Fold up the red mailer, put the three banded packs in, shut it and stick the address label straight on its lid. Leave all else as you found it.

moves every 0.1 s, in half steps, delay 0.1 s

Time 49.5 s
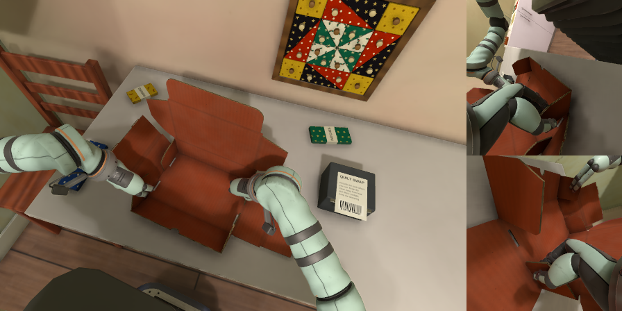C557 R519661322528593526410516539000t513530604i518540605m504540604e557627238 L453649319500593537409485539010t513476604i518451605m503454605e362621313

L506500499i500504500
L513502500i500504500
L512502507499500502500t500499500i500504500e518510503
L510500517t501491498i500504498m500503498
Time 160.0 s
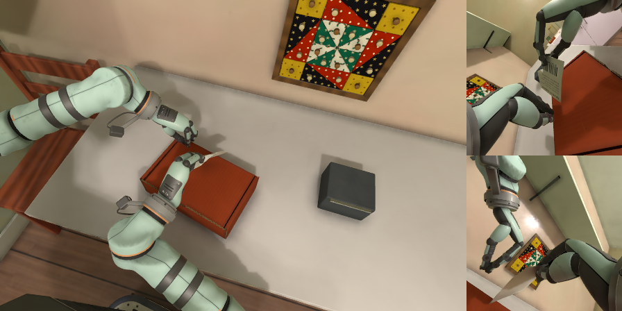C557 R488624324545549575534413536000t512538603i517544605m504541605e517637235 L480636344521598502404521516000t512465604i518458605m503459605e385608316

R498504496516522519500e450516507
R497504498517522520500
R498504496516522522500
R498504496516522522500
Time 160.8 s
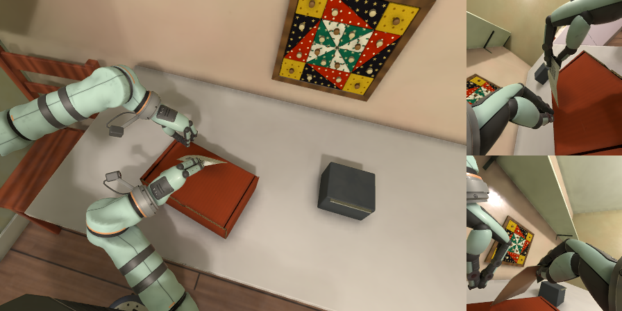C557 R488627323555546570566425497000t512538603i517544605m504541604e492644236 L480636344521598502404521516000t512465604i518458605m503459605e385608316

R496514489516512509500e479500502
R494522485513506502500e495502496 L501500496
R492526484512502497500e502504491 L504502495
R493528482512500494500 L505504494
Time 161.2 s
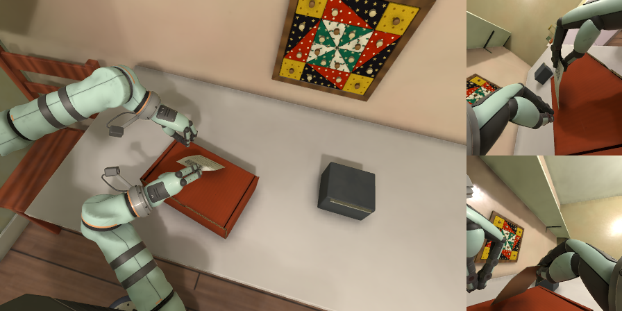C557 R486630321559542569570431483000t512538603i517544605m504541604e487644236 L479636344521598502404521516000t512465604i518458605m503459605e385608316

R492530481513500492500 L503506492497502500500
R490526483512500494500
R494520485509500494500e500504493 L500498497500500500500
R497512490e504500501
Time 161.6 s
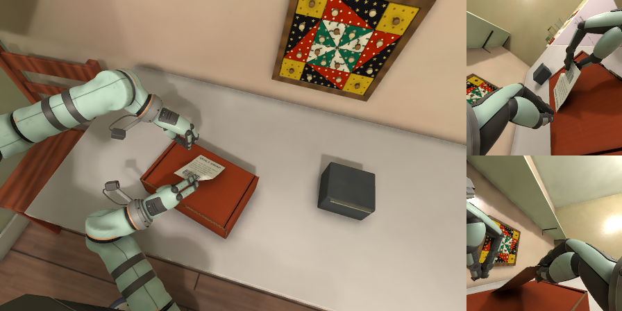C557 R485637318560533573567430476000t512538603i517544605m504541604e486646232 L480637344521598501404521517000t512465604i518458605m503459605e386609315

hold
hold
R501498498 L516498489
L532500481
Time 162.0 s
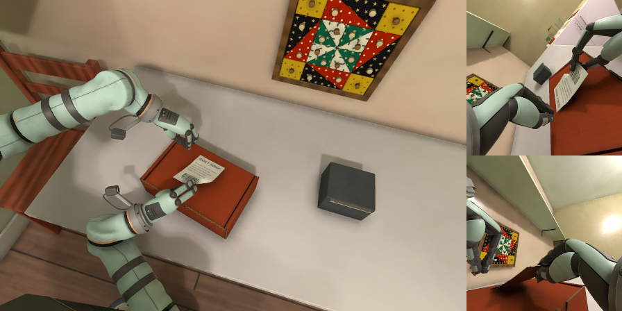C557 R484639317561530573566429474000t512538603i517544605m504541604e487647232 L480637344521598501404521517000t512465604i518458605m503459605e386609315

R501500498 L542500474
R500502497 L547502470
R500502497t504507497i500490495m500502501 L543508472
R500500497 L535514476
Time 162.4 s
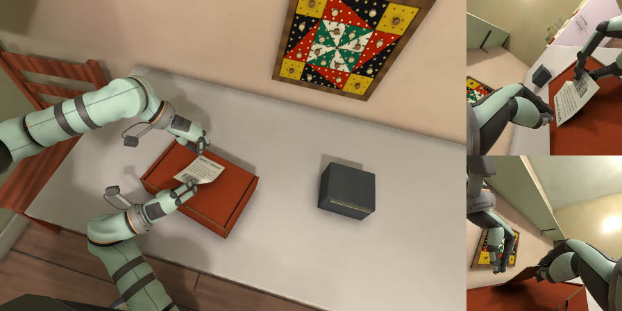C557 R484639317561530573566429474000t512538603i517544605m504541604e487647232 L489638339521598501404521517000t512465604i518458605m503459605e392609314

L522518484
L512520491
L504520495
L500516497
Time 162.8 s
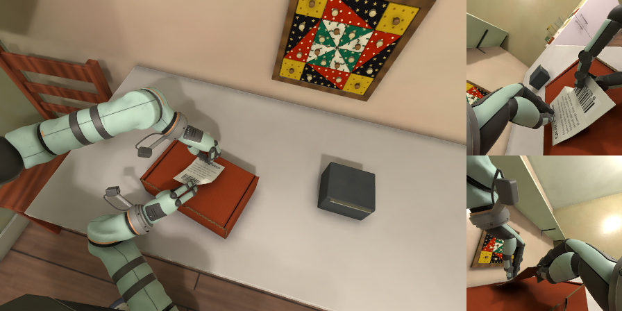C557 R484640317561530573566429475000t512538603i517544604m504541604e487647232 L494643336521598501404521517000t512465604i518458605m503459605e397611312

L498514499
L498516499t501493498i499506498m500502499
L501516498502500501500t502489496i498510496m501504498
Lt502489496
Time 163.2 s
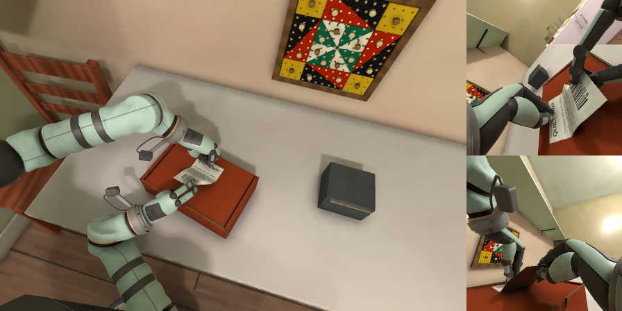C557 R484640317561530573566429475000t512538603i517544604m504541604e487647232 L494645336522598501404521517000t512463604i518457606m503459605e397612311

Lt502490496
Li500509496
Rt503505499i500492497m500501501 Lt502492496m499503498
Rt501502499i500497499m500501500
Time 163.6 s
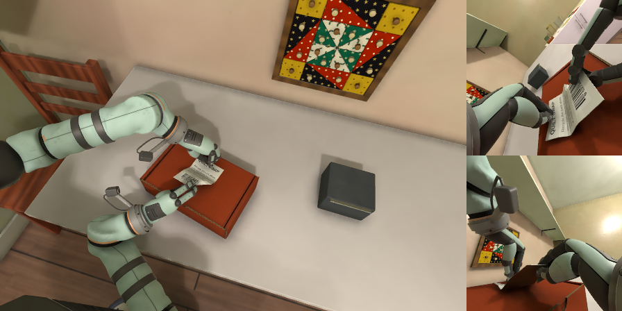C557 R484640317561530573566429475000t512538603i517544604m504541604e487647232 L494645335521598502404521517000t512462603i518457606m504459605e397612311

Rt500499500i500501500
Rt500498500m500502500 Lt501492497
Rt500497500i499502500m500503500
Rt500497500i499502499m500504500 Lt502491497m501503499
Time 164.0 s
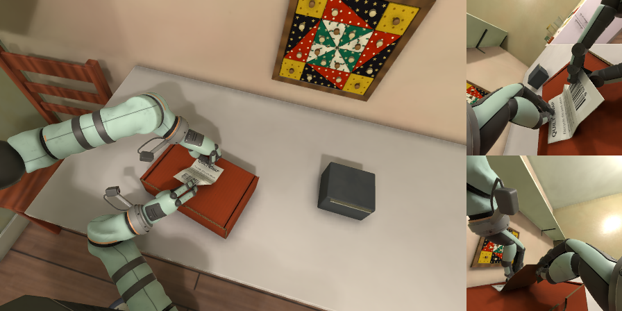C557 R484640317561530573566429474000t512538603i518546605m503541604e487647232 L494645335522598501404521517000t512461602i519459605m503460604e397612311

Rt500492501i500506500m500509501
Rt500486501i500511500m500514501
Rt500483502m500514501
Rt501484501i500504500m500508500
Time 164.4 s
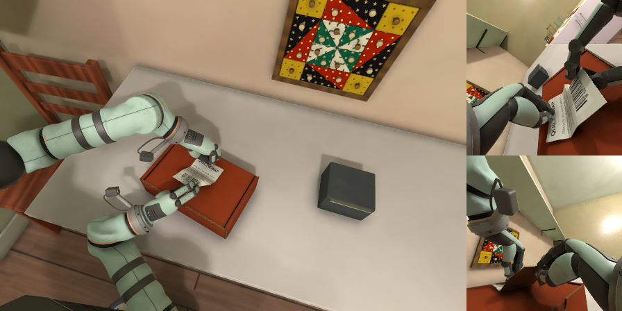C557 R484639317561530573566429474006t512532603i517552605m503550605e487647232 L494645335522598502404521517000t512461603i519459605m503460604e397612311

Rt501495500m500501500
Rt500501500m500498500
R501498498t500504500
R502498497494494495500
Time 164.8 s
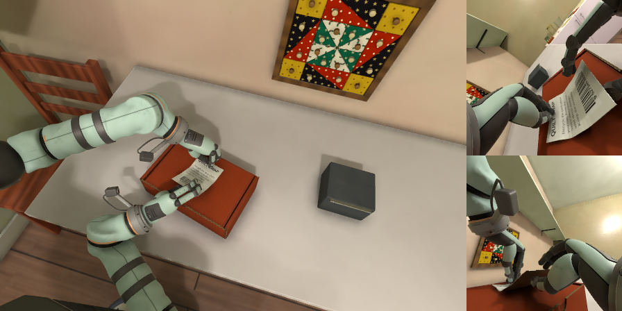C557 R484639317561530573566429474023t513520604i517556605m503557605e487647232 L494645335522598502404521517000t512461603i519458605m503460604e397612311

R501498496487488490500
R501498496484486485500
R501498496479484482500
R500498493476482482500
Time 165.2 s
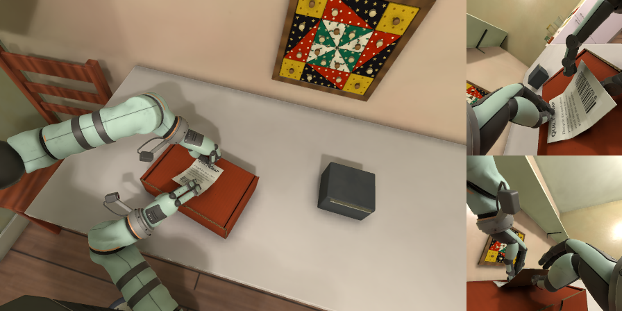C557 R484639316558532575562423485020t513523604i517556605m503556605e492647231 L494645335522598502404521517000t512461603i519458605m503460604e397612311

R499498492476480482500
R497498490479480482500
R498500489479482482500e554484501
R497500488476482482500
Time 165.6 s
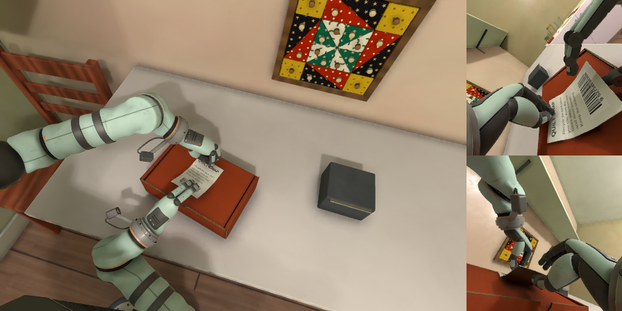C557 R483640315552538577551414508020t513523604i517556605m503556605e504645230 L494645335522598502404521517000t512461603i519458605m503460604e397612311

R494500485476480482500
R490500483478480483500
R488500479478482483500
R488500479482484484500
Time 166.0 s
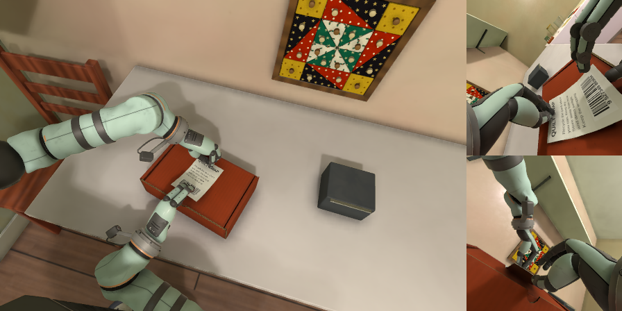C557 R481640312546545576536412530020t513523604i517556605m503556605e515641229 L494645335522598502404521517000t512461603i519458605m503460604e397612311

R489500482486488489500
R493500490492494494500
R500500497497498498500
hold
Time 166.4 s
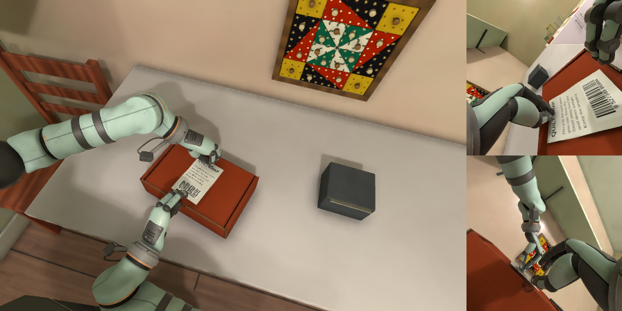C557 R478641308543550575525413543020t513523604i517556605m503556605e519639229 L494645335522598502404521517000t512461603i519458605m503460604e397612311

hold
hold
R500498500
R499498502
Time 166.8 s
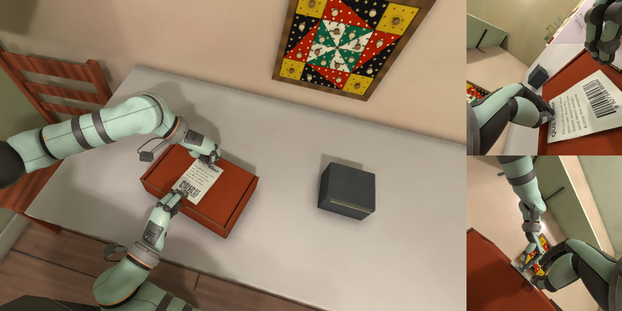C557 R479641308543550575525413543020t513523604i517556605m503556605e520639229 L494645335522598502404521517000t512461603i519458605m503460604e397612311

hold
hold
hold
R510490513491500506500t500504500i501497500m500495500e509490512
R520484527483500510500e516482519
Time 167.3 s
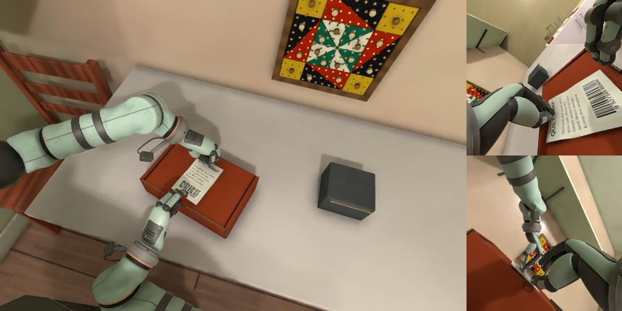C557 R478641308543550575525413543020t513523604i517556605m503556605e519639229 L494645335522598502404521517000t512461603i519458605m503460604e397612311

R528486543475498514500m500495500
R533494552471498516500t500503500i500497501m500495500
R534502555475500514500t500503500m500495500
R530510550480500513500t500503500i500496500m500495500e510478527
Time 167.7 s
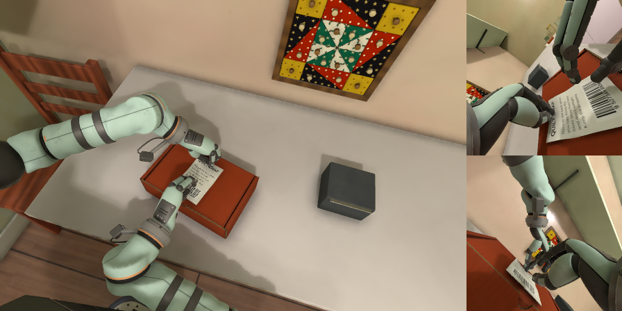C557 R484639317537566565532425558011t513527604i518553605m503550605e523635233 L494645335522598502404521517000t512461603i519458605m503460604e397612311

R523516537490500507500t500504500i500494500m500495500e510480520
R513520522496500502500t500504500i500494500m500495500
R506520509t500504500i500495500
R500518500t500504500i500494500
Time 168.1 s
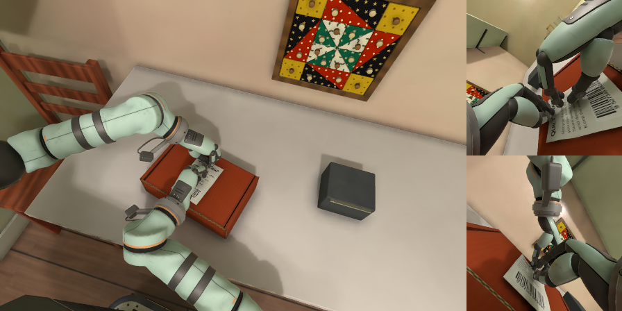C557 R489643325534574558537433564002t513531604i518547606m503544605e524631237 L494645335522598502404521517000t512461603i519458605m503460604e397612311

R496514492t500502501
R494512485
R488508479t500503498i498490496m500496498
R485506474t501509495i498483493m501491496
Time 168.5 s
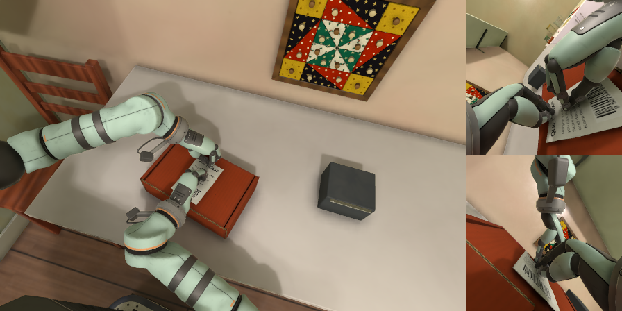C557 R488646324534574559537432564000t513542603i519547607m503543606e524632236 L494645335522598502404521517000t512461603i519458605m503460604e397612311

R486504472t501503498i498487495m501492497
R486502472t501499501i498493498m500494498e496510489
R486492475t501500500e496508492
R488480476e493508492
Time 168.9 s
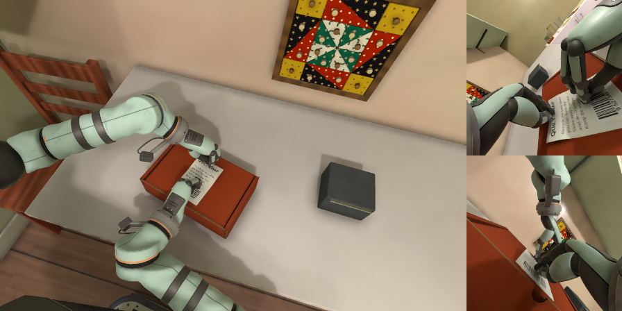C557 R485646318533574559536433564000t512540602i519543606m504542606e522635233 L494645335522598502404521517000t512461603i519459605m503460604e397612311

R490468480m501499499e494506495
R492464484t502504499i499494498m501499499e494502501
R496478492t502506498i499493497m501498498
R500492497t502507498i499492497m500497498
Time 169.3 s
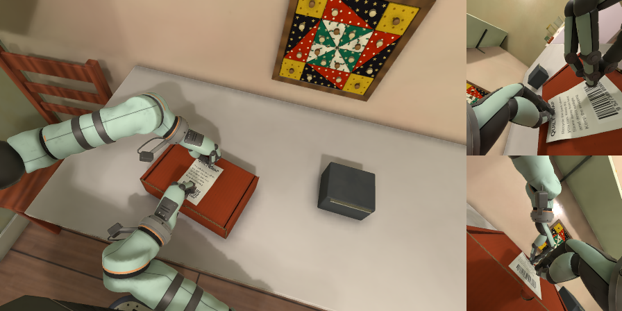C557 R483641314533574558537433564000t512538603i518543606m504541606e521636232 L494645335522598502404521517000t512461603i519459605m503460604e397612311

Rt502508497i499491496
Rt502509497i499490496m500496498
Rt502501500i499495498m500499499
R506498499499500502500t501498500i500498499m500500499 L497508500t502492497m500503499
R530492490495496504500t501492501i500505501m500506501 L490486503500498500500t501501499i498502499m500496500
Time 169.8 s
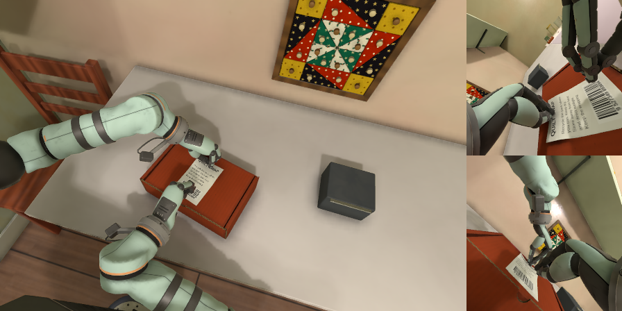C557 R483640314533574558537433564000t511539603i518542606m503541605e521636232 L494645335522598502404521517000t512461603i519458605m503460604e397612311

R559486481490492503500t501480501i501515501m499519502 L478464506500496500500t501516502i499488501m499484502
R581482471486488505500t500473501i501521501m499527502e593448455 L453452510500488500500t501526502i499476501m499474502
R595478463485486506500t500478500i500521499m500519499e607422443 L429456512497480500500t501525501i500478500m500481500
R597476463484484505500m501510498e606406432 L412468514496476499500t500516500i499484499m501486499
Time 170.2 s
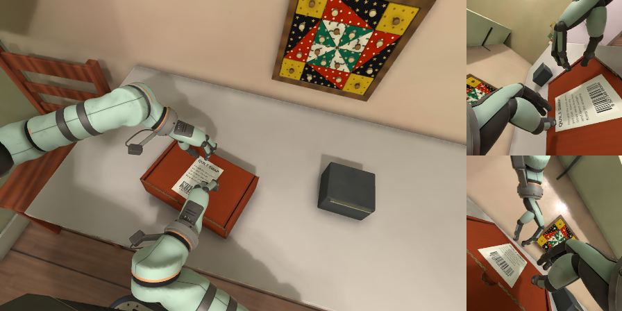C557 R497638309526580554534440572029t512519604i519559607m502562607e534630226 L487638338521598503403521510023t513478605i519443606m502441607e391611314

R599476464484484505500e595390426 L402478517497474500500m501494499
R599478467482486507500t501499500i499502499e581378421 L400484518497472500500
R597478467482486507500i499500500e561370421 L398484519496470499500
R585478469486488505500e541382428 L398484519496470499500
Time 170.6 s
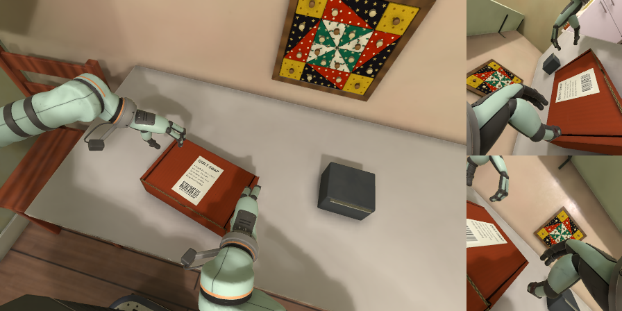C557 R518633301516587546527451583044t512511604i518568605m503568605e555607209 L466634342521598505403521489043t513489604i518433605m503432605e370610315

R569482474489490504500 L402484517497472500500
R541488485 L414486516497474500500
L430488513497480500500
L461492509497488500500
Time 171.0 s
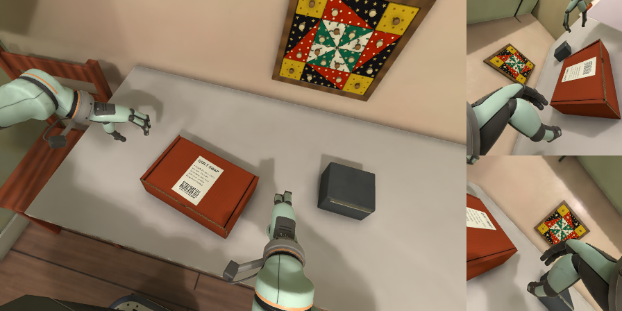C557 R531630297511590541523457587044t513511604i518567605m503568605e560587196 L447631346520598508407522469044t513489604i518433605m503432605e351608312

hold
L498498499
hold
hold
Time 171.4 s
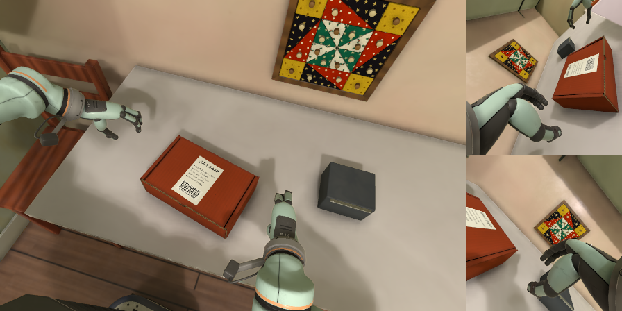C557 R531631297511591541523458587044t513511604i518567605m503568605e560587196 L444630347520598507408521466044t513489604i518433605m503432605e347607311

hold
hold
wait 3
R498498496
hold
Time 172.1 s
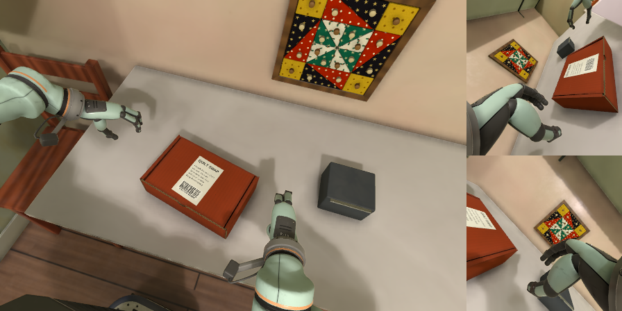C557 R531631297511591541523457587044t513511604i518567605m503568605e560587196 L444630347520598507408521466044t513489604i518433605m503432605e347607311

hold
R498496499
hold
hold
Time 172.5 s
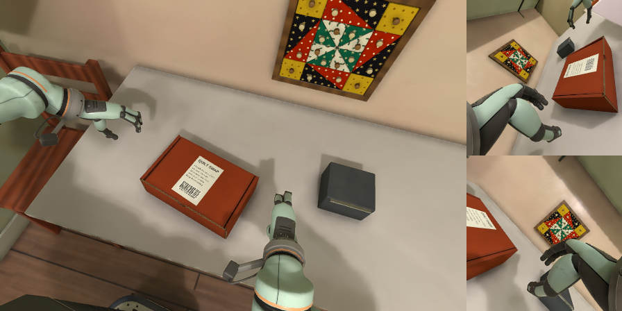C557 R531631297511591541523457587044t513511604i518567605m503568605e560587196 L444630347520598507408521466044t513489604i518433605m503432605e347607311

hold
hold
hold
hold
